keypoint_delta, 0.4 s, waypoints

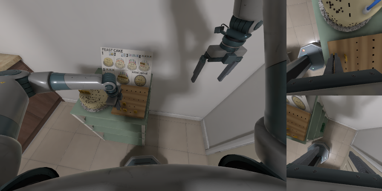R 322 380 381, 0 100 -1, 100 0 6, 128. L -169 641 362, 0 100 0, 16 0 99, 5. Base. Camera 713, 0 81 59, 100 0 0

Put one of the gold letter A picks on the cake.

R500500500500500500500500500 L450436525498500496500500505 B500500500
